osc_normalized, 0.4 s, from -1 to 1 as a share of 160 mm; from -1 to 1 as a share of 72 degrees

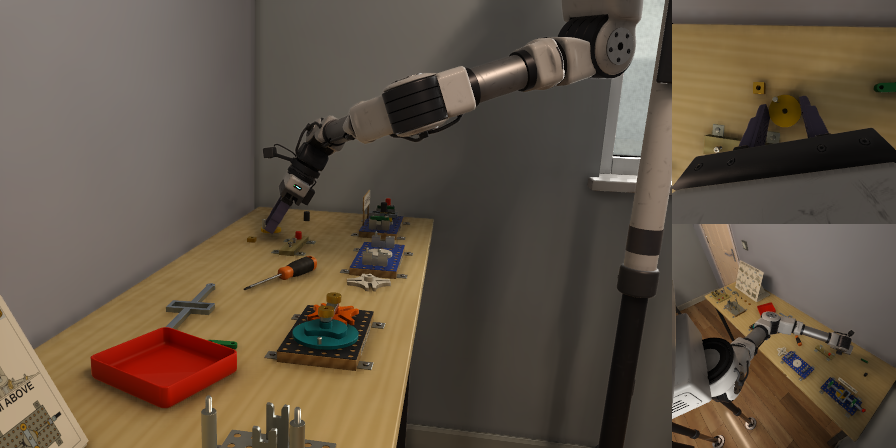R 850 106 31, 41 29 -86, 56 -83 -1, 43. Base. Camera 108 1233 350, 45 -87 -23, -89 -46 3

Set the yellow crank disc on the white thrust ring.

[-0.427, 0.067, 0.263, -0.003, 0.005, -0.113, 0.40, 0.000, 0.000, 0.000]
